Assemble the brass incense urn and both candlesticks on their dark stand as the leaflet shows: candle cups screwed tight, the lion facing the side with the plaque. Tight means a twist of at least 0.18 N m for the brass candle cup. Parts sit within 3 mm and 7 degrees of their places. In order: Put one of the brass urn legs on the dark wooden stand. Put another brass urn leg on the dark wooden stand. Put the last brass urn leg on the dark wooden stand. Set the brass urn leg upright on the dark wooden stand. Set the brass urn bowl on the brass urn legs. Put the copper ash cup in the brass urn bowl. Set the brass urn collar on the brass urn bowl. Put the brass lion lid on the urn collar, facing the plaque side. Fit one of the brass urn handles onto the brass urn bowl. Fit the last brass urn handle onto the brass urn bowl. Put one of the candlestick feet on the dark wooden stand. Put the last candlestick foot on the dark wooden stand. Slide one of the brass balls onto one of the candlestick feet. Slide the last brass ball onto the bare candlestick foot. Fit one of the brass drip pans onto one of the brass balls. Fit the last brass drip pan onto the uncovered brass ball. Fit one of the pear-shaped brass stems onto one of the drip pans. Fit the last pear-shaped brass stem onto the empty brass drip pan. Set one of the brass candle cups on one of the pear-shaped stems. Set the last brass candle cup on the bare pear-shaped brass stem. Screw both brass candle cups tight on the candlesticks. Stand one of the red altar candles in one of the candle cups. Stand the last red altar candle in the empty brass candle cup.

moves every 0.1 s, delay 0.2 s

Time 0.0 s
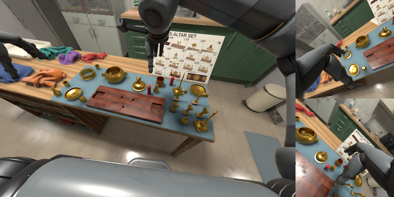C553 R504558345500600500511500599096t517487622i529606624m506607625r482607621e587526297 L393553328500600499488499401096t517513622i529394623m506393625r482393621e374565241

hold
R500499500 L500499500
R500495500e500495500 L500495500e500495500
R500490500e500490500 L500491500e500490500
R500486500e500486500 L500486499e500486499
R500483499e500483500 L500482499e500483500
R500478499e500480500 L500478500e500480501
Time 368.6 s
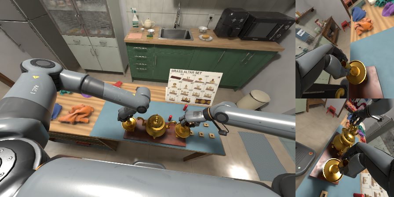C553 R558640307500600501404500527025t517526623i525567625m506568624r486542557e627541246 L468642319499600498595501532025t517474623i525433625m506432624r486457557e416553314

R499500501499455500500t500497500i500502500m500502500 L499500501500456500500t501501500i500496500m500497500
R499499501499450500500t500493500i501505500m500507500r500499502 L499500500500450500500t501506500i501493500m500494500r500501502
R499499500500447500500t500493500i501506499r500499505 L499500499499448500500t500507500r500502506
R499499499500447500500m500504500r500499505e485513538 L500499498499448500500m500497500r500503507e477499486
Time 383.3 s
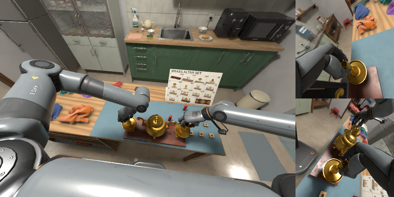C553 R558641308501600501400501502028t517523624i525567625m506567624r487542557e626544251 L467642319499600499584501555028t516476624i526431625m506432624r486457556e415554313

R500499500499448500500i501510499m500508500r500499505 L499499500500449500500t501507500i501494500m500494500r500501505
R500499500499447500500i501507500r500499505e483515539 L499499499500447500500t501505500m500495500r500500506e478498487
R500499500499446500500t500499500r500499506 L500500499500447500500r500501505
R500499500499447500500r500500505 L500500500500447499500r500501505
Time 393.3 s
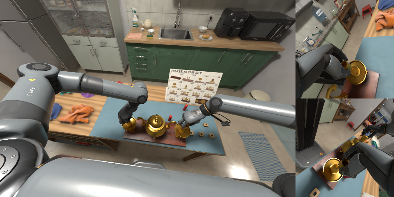C553 R558641308500600501409500458035t517522624i526574625m506572625r487542558e624547257 L467642318498600499551502586035t517479624i526427625m506428625r487458558e412555311

R500500499500447499500i500501500m500502500r500499506e482513537 L499500499500447499500m500498500r500501506e473497482
R500500500500447499500r500500505 L500499499500447500500r500501505
R501500501500448499500r500500503 L500499500500448500500
R501500501500448499500r500500502e480506528 L500500500500448499500r500500502e471490473
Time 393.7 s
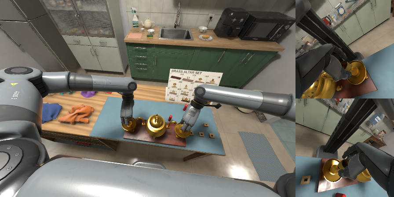C553 R558640308499600501466500406042t516518624i526576625m506576625r487540565e617552273 L467642318498600498474502597042t517482624i526424625m506424625r487460565e401554304

R500500500500447499500 L500500500500447499500
R500499500501447499500 L499500499500447500500
R500500500501449499500t500505500i500495500m500494500e486498516 L499500499501449500500t500494500i500505500m500506500
R499500500501452499500 L500500499501452500500e480482470
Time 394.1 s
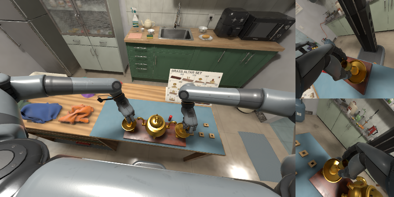C553 R558640308499600500543500410042t516518624i526576625m506576625r487540567e610554282 L467642318499600497413500549042t517482624i526424625m506424625r487460566e389549292

R500500501501460499500t500505500i500495500m500494500 L501499499501459500500t500494500i500505500m500506500
R500500501501477499500t500504500i500495500m500494500 L502499499501477499500t500495500i500505500m500506500
R500500500t500504500i500495500m500494500 Lt500495500i500505500m500506500
Rt500504500i500495500m500494500 Lt500495500i500505500m500500499
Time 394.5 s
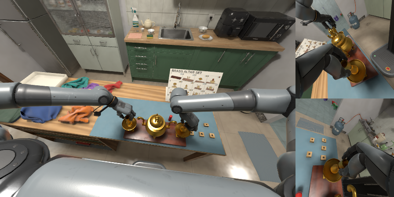C553 R558640308500600500580500439028t517524624i526569625m506568625r487540567e606553287 L468641318500600497400500504027t517475624i526431625m506432625r487460566e383543283

Rt500505500i499495500m500499500 Lt500499499i500501500m500502499
Rt501503499i500499499m500498498 Lt501495498i500502499m500504498
Rt501507498i500497499m500495498r500500498 Lt501492498i500503499m500506499r500500497
Rt501509498i500496499m500494498r500500497 Li500504499
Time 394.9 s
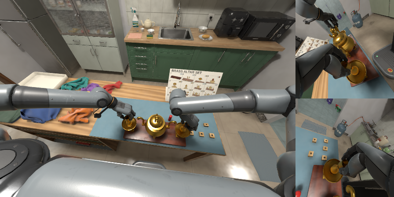C553 R558640308500600500579500439025t516525624i525567625m506567625r487540567e606553286 L468641318500600498400500504025t517474624i525432625m506433625r487460566e382543282

Rt501507498 Lt500492498r500500497
Rr500500497 Lr500500497
Rr500500497 Lr500500497
R500500500500505500500r500500497 L499500501500505500500r500500497
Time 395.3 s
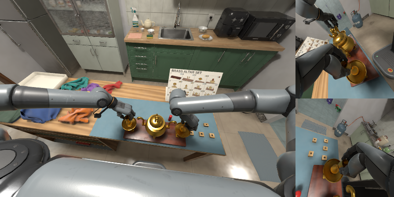C553 R558640308500600500579500439024t517526623i525567625m506566625r487540563e606553286 L468641318500600498400500504024t517473623i525433625m506434625r487460563e382543282

R500500500500523500500 L499500501500522500500
R501500500500539500500r500500497 L500500501500539500500r500499497
R501500500500547500500 L500500501499548500500t501491498i500505499m500506498
R500500500500551500500t501510498r500501497e512499486 L500499500499552500500t501490498r500499498e525515534
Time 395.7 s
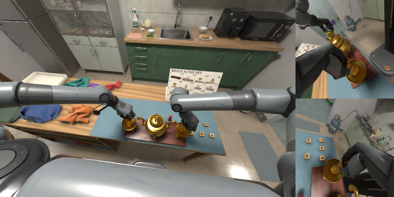C553 R558640308500600501557500418024t517526623i525566625m506566625r487540560e608554285 L467642318500600498406500535024t517473623i525432625m506433625r487459559e385546287

R500500500500552500500t501511498i500495499m500494498 L500499500499553500500t501489498i500506499m500507498r500499498
R501500500500552501500i500495498r500501499 L500500500500553500500e530510531
R500500499500552501500r500501499 L500500500500552500500r500499499
R500500499500552501500r500502499e520491470 L500499500500552501500
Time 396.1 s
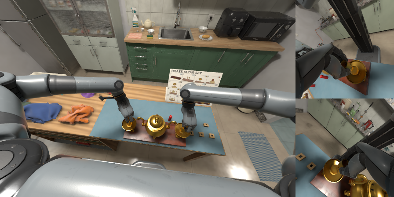C553 R558641308500600500473500404023t516526623i525566624m506566625r487541557e614554277 L467642318500600498468502595023t517473624i525433625m506434625r487458556e396553300

R500500499500553500500 L500499500500552501500
R500500499500553500500 L499500500500552500500e527501518
R500500499501552500500 L499500499500552500500
R499500499501552500500e513482463 L499500499500552500500
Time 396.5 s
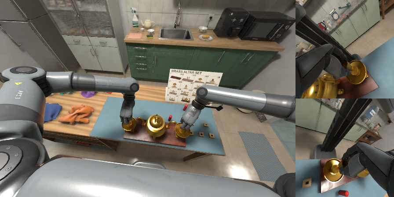C553 R558641308501600500412501452023t516526623i525566624m506566625r486543556e622550263 L467642318499600498545502589023t517473624i525433625m506434625r486457556e409555309

R500500500501548501500 L500500500500548500500
R500500500501544500500 L500500500500543500500
R499500500500534500500 L499500500501533500500
R499499499501517501500 L499500500501517500500
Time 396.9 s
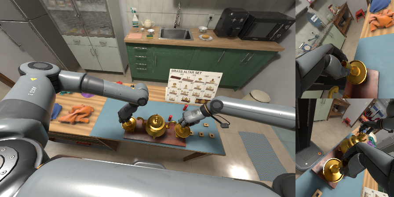C553 R558641308501600500401501513023t516527623i525567624m506566625r486543556e626543249 L467642319499600498589502545023t517473624i525433625m506434625r486457556e415554313

R499500500501505501500
R499500500t502507498i500496499m500495498 Lt500490498i500504499m500504498
Rt502507499 Lt500488497m500505498
Rt501504499i500498500m500497499 Lt500494499i500502500m500503499
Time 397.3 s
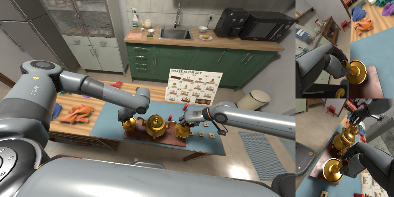C553 R558641308500600500404500528023t516526623i525566624m506566625r486543556e626541246 L467642318499600499595501531023t517474624i525433625m506434625r486457556e415554313

Rt500501500i500499500m500499500 L499500500500500500500t500499500i500501500m500501500
R500500500500492500500t499500500i500501500m500501500 L499500500500492500500t501501500i500499500m500499500
R500500500500476499500t500499500i500502500m500502500 L499500500500475500500t501501500i500498500m500498500e498500499
R499500500500462500500t500498500i500502500m500502500e495510525 L499500500500461500500t501501500i500497500m500497500
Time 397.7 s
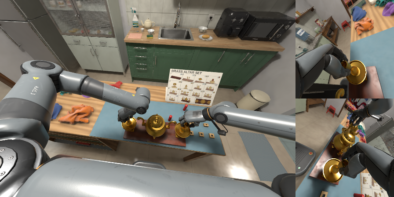C553 R558641308500600500403500523026t516525624i525567624m506566625r486543556e626542247 L467642318499600499593501536026t516476624i525433625m506434625r486457556e415554313

R499500501500455500500t500497500i500503500m500502500 L499500500499453500500t501501500i500497500m500497500
R499499501500452500500t500493500i501507500m500509500r500499503 L499500500499450500500t500507500i501493500m500492500r500501503
R498499500499451500500t500495500m500508500r500497506e487514536 L499500499500450500500r500502506e480500488
R498499499499452500500r500497506 L500500498500450499500t500505500r500502508
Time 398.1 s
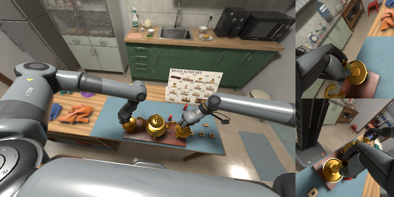C553 R558640307500600501408500461033t516521624i526571624m506571625r486543557e624547258 L467642318499600498552502585033t517478624i526429625m506429625r486458557e410555310

R499500499500452499500r500499506 L500499499500450499500t500501499r500501506
R500500499500451499500r500500505e482509531 L500500499500449500500m500499499r500500504e473493480
R500500500500451499500 L501500499500449500500
R500500500500452499500 L501499500500450499500r500500502
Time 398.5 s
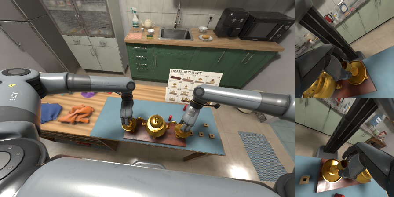C553 R557641307499600501458500409041t516518623i526575624m506576625r487540565e617553273 L467642318499600498479501598042t517482624i526425625m506424625r487460565e400554303

R500500499500452499500e483503522 L500500500500450499500
R500500499501451499500 L500500499500449500500
R501500499501451499500t501500500 L500500499500449500500e477483469
R501500499501454499500 L500500499501451500500
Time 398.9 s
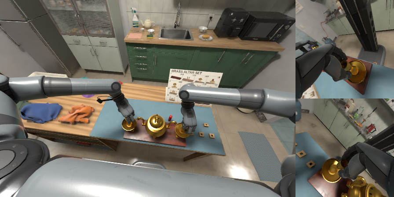C553 R557641307498600500529500404041t516518623i526575624m506576625r487540566e610554282 L467642318499600498417500556042t517482623i526424625m506424624r487460567e388549291

R501500500501461499500 L501500499501459499500
R500500500501468499500 L502499499501467499500
R500500500500472499500 L501499500501471500500
R500500500500480500500 L502499499501479499500
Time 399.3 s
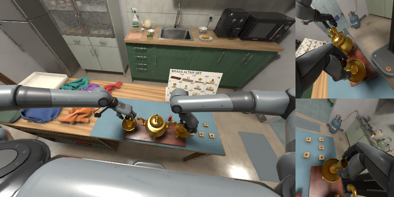C553 R558641307500600500581500442041t517518623i526575624m506576625r487540566e607555286 L467643318499600498400498492042t517482623i526424625m506424624r487460567e382544281

hold
L501500499500498499500
R501500500500500500500
hold
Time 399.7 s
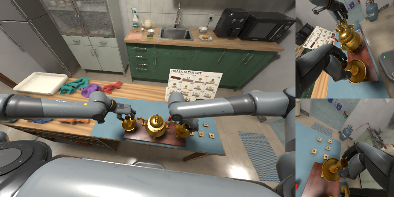C553 R558641307499600500588500453041t517518624i526575624m506576625r487540566e607554286 L468642318500600498402499478042t517482623i526424625m506424624r487460567e380545278

R500500500
hold
hold
hold
R501500501501500499500t500503500i500497500m500496499e497493504 L501499500501500500500t500497500i500504499m500503500
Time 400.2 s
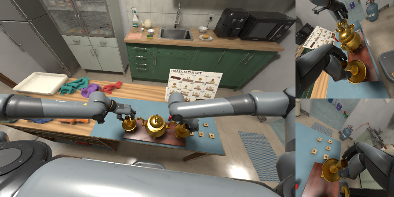C553 R558641307499600500588500453041t517518623i526575624m506576625r487540566e607554286 L468643318500600498402499478042t517482623i526424625m506424624r487460567e380545277

R501501502501499499500t500505500i500496500m500494499e496492505 L502499500t500496500i499506499m500504500
Ri500496500 L501499499t500496500i500505500m500504500
Rt500504500i500496500m500495500 Lt500496500i500504500m500504500
R501500500t500504500i500496500m500496500 Li500504500m500504500
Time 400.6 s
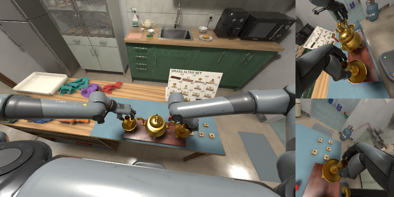C553 R558641308500600500589500454033t517522624i526572624m506571624r487540566e605552287 L468642317500600498402500478034t517479623i526430624m506427624r487460567e380545277

Rt500504500i500496500m500496500 L501500500t500497500i500504500m500504500
Rt500504500i500496500m500496500 Lt500497500i500504500m500504500
Rt500499500i500496500m500496500 L500500500t500496500i500504500m500504500
Ri500501500m500496500 Lt500501500i500499500m500504500
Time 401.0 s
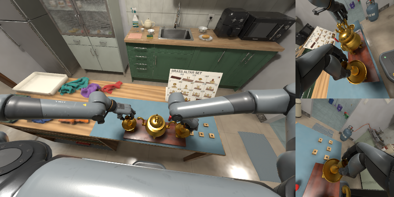C553 R558641308500600500589500454026t517525624i525568625m506566624r487540566e605552287 L468642317500600498402500478027t517476623i525434625m506432624r487460567e380545277

Rt500507498i500498499m500499499 Li500499500m500502500
Rt501519495i499493498m500495497r500500498 Lt500490498i500505499m500503499r500500499
Rt502522494i499491498m500493497r500500497 Lt501481496i499510498m500507497r500500497
Rt502520495 Lt501487498i499507499m500505498
Rt502518495r500500497 Lt501486497i499508498m500506498r500500497
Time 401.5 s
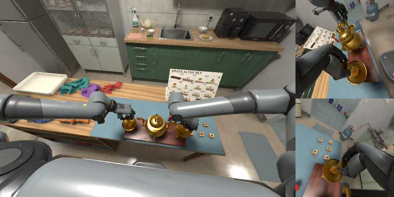C553 R558641308500600500589500454023t516526623i525567624m506565624r487541565e605552287 L468642317500600498402500478024t517475623i525434625m506434624r487460566e380545277

Ri499490497m500492497r500500497 Lt501484496i499509497m500508497r500500497
Lt501482495i499510497r500500497
Rt503522493i499489497m500491496r500500497 L500500500500505500500t502480494i499512497m500511496r500500497
L499501500500515500500t502479494r500500497
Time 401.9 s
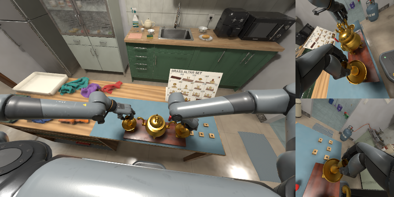C553 R558641308500600500589500454022t516527623i525567624m506565624r487541561e605552287 L468642317500600498402500478023t517474624i525435625m506435624r487460562e380545277

Rr500501497 L499501500500523500500
Rt503523493i499488497m500490497 L500500500500526500500t502477493i499514496m500512496r500499497
Rt504526491i499487496m500489496r500501498 L500500500500526500500t502474491i499515495m500513495
Rr500501499 L500500500500526500500t502473491
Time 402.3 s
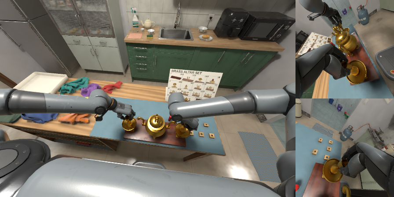C553 R558641308500600500589500454022t516527623i525566624m506564624r487541558e605552287 L468642317500600499400500508022t517474623i525435625m506435624r487459558e382544282

Rr500501499 L500500500500526500500r500499499
L500500500500526500500
L500500500499526500500
L500500500499525500500e512505518
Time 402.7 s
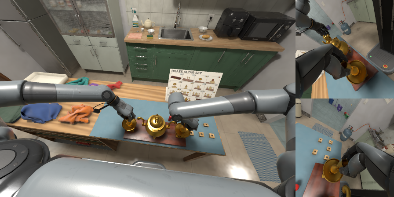C553 R558641308500600500589500454022t516527623i525566624m506564624r486542557e606552287 L468642317501600499411501545022t517474623i525436625m506435624r487458557e386547288

L501500500500525500500
L501500500500526501500
L501500500500526500500
L501500500500525500500
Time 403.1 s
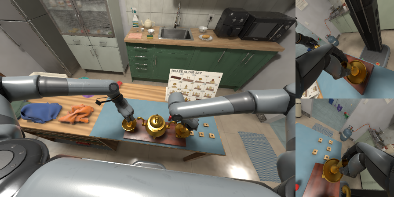C553 R558641308500600500589500454022t516527623i525566624m506564624r486543556e606552287 L468642317501600499431501572022t517474623i525436625m506435624r486458557e392550296

L500500500500525500500
L500500499500525500500
L501500499500525500500e516502514
L501500499500525501500
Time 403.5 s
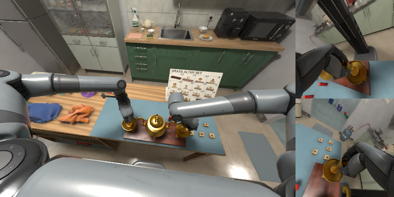C553 R558641308500600500589500454022t516527623i525566624m506564624r486543556e606552287 L467642318501600498468502595022t517474624i525436625m506435624r486458557e398553301

L500500499500526501500
L500500499500526500500
L500500499500526500500
L500500499500525500500
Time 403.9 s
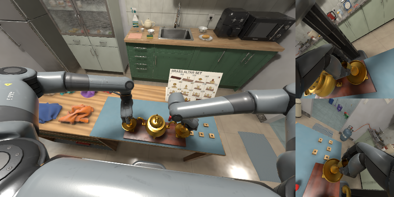C553 R558641308500600500589500454022t516527623i525566624m506564624r486543556e605552287 L467642318500600498501502600022t517474624i525436625m506436624r486458557e404554306

L500500499500521500500e512498508
L500500499500515500500
L500500499500511500500
L499499499500509500500
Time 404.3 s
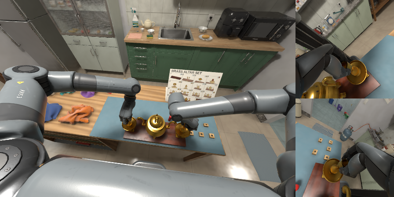C553 R558641308500600500589500454022t516527623i525566624m506564624r486543556e605552287 L467642318500600498534502594022t519474624i525436625m506436624r486458557e409554309

L499500499500508501500
L500500499500509501500
L500500499500500500500
hold
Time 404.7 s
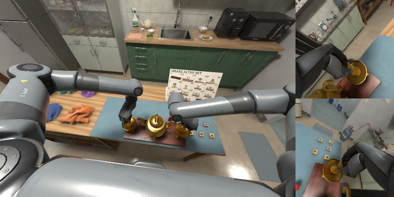C553 R558641308500600500589500454022t516527623i525566624m506564624r486543556e605552287 L467642318500600498548502588022t520474624i525436625m506437624r486458557e410554310

Lt498472490m500510496r500499500
hold
hold
L500500499500501500500
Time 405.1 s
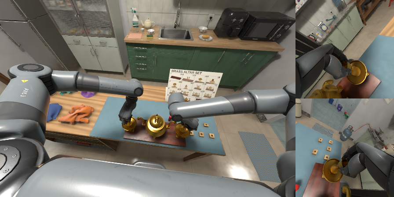C553 R558641308500600500589500454022t516527623i525566624m506564624r486543556e605552287 L467642318500600498545502589022t518474624i525436625m506436624r486457556e410554310

L500500499500505500500
L500500499500509500500
L500500499500507500500
hold
hold
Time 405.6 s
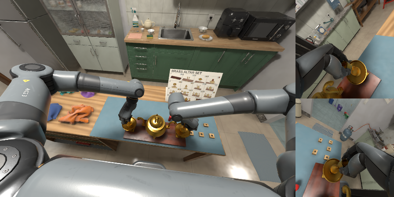C553 R558641308500600500589500454022t516527623i525566624m506564624r486543556e605552287 L467642318500600498552502585022t519474624i525436625m506436624r486457557e411555310

hold
Rt505526491i499487496
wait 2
L500500499500506500500
L500500500500511500500t498473490
L500500499500513500500
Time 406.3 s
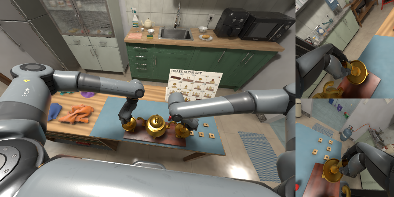C553 R558641308500600500589500454022t517527623i525566624m506564624r486543556e605552287 L467642318500600498553502585022t519474624i525436625m506436624r486457557e411555311

L499500499500512500500
L499500499500508500500
hold
hold
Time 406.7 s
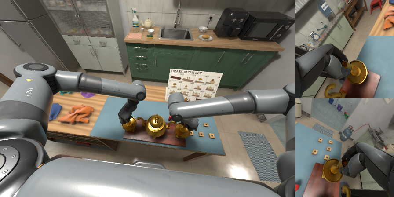C553 R558641308500600500589500454022t517527623i525566624m506564624r486543556e605552287 L467642318500600498567501574022t519474623i525435625m506436624r486457557e412555311

hold
hold
L500500499500507500500t497473491
L500500500500513500500
L500500500500510500500
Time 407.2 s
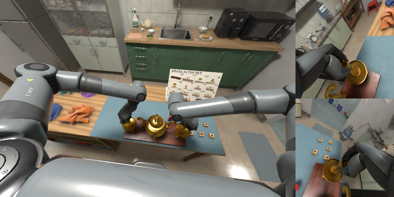C553 R558641308500600500589500454022t517527623i525566624m506564624r486543556e605552287 L467642318500600498568501573022t518474623i525436625m506436624r486457557e413555312

hold
hold
hold
hold
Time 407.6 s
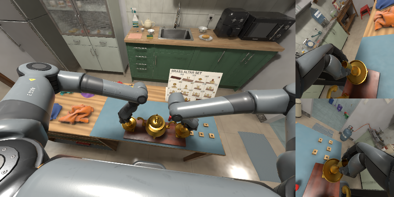C553 R558641308500600500589500454022t517527623i525566624m506564624r486543556e605552287 L467642318500600498576502565022t518474623i525435625m506437624r486457557e414555312

Lt498486496i500508498m500505498
L499500499t501500500i500501500m500501500
Lt500501500i500499500m500499500
Lt499501500i500498500m500498500
Lt499501500i500497500m500497500
Lt499501500i500497500m500497500
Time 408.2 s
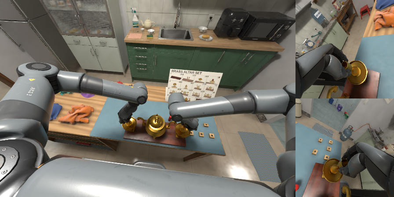C553 R558641308500600500589500454022t517527623i525566624m506564624r486543556e606552287 L467642318500600498576501565027t519477624i525434625m506435625r486457557e414555312

Lt499507500i501492500m500491500r500502504
Lt498509500i501491500m500490500r500503506
Lt499506500r500502507
Lt499501500r500501506
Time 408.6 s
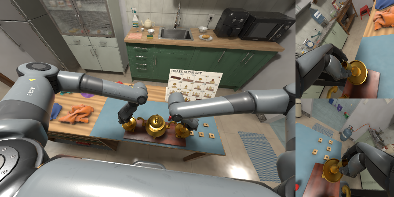C553 R558641308500600500589500454022t517527623i525566624m506564624r486543556e606552287 L467642318500600498576502565043t517484624i526425625m506425625r487459561e413555312

R500500500500502500500
R500500500500510500500
R500500500500520500500 Lt500499500r500500501
R500500500500524500500
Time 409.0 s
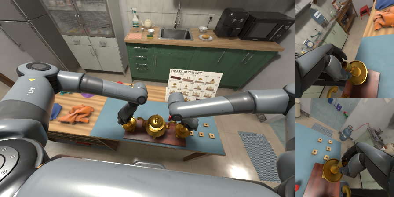C553 R558641308500600500585500448022t517527623i525566624m506564624r486543556e605552287 L467642318500600498576501565045t517484624i526423625m506423625r487460566e413555312

R500500500500525500500
R500500500500525500500
R500500499500524500500
R500500499500524500500 L500500500
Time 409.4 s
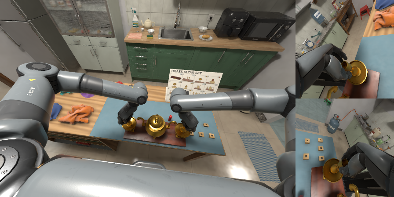C553 R558641308501600500557500418022t517527623i525567624m506564624r486543556e607554286 L467642318500600498576501565044t517484624i526423625m506423625r487460566e413555312

R500500499500525501500
R500500500500525501500e507497493
R500500499500524500500
R500500499500524500500t503525492i499486496
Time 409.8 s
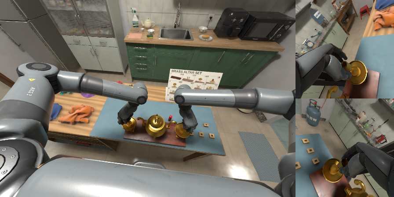C553 R558641308500600500527500404022t518527623i525567624m506564624r486543556e609554283 L467642318500600498576502565044t517484624i526423625m506423625r487460566e413555312

R500500500500525500500
R500500500500525500500
R500500499500524500500
R500500499500524500500
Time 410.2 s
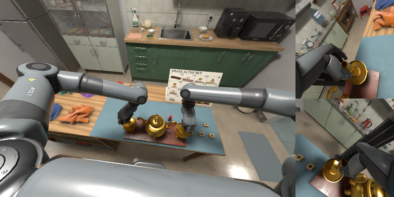C553 R558641308501600500489500401022t517527623i525566624m506564624r486543556e612553279 L467642318500600498576502565044t517484624i526423625m506423625r487460566e413555312

R499500500500525500500e509495488
R499500500500525501500
R499500500500524501500
R499500500500524500500
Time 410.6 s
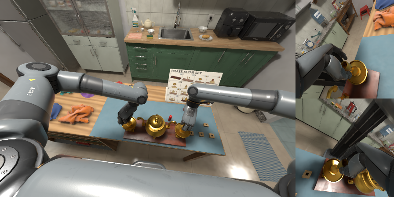C553 R558641308500600500450500414022t516527623i525566624m506564624r486543556e616552274 L467642318500600498576502565044t517484624i526423625m506423625r487460566e413555312

R499500500500524500500
R500500500501518500500
R499500500501511500500
R499500500500509500500t507526491i499488496
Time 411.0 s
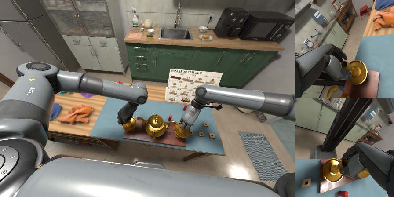C553 R558641308501600500428500431022t515527623i525565624m506564624r486543556e620550267 L467642318500600498576502565044t517484624i526423625m506423625r487460566e413555312

R499500501500509500500
R499500500500508500500
R499500500500508501500e502494497
R499500500500509501500
